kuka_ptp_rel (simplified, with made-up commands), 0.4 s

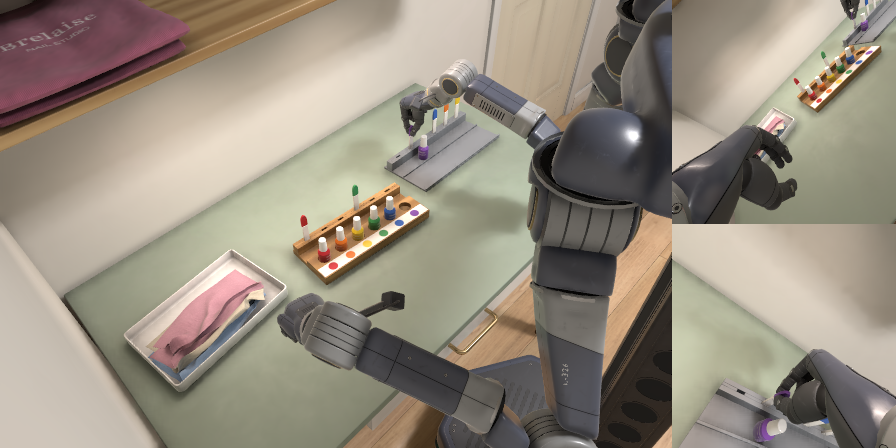R joints 40 22 -31 87 3 -64 13, 561 -344 94, 8 -2 -100, 94 -34 9, 0, tips 15 39 124, 17 53 126, 7 44 67, -10 40 59, -21 40 53. L joints 106 40 -82 108 69 -76 -39, 394 349 158, 8 -4 -100, -86 50 -9, 21, tips 15 -28 124, 23 -65 125, 6 -65 125, -10 -40 66, -21 -39 59. Torso joints 615. Base. Camera 64 702 895, 43 -57 -70, -84 -53 -8

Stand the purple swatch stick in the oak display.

R: PTP_REL {A1 1.41, A2 1.49, A3 -1.92, A4 1.78, A5 0.95, A6 -2.72, A7 0.81}
R: SET_middle({middle_x 0.0, middle_y 0.0, middle_z -2.4})
R: SET_ring({ring_x 0.1, ring_y 0.6, ring_z -1.0})
R: SET_little({little_x -0.2, little_y 0.6, little_z -1.2})
L: PTP_REL {A1 0.02, A2 -0.05, A3 -0.06, A4 -0.03, A5 -0.06, A6 0.04, A7 -0.04}
L: GRIP(21.5)
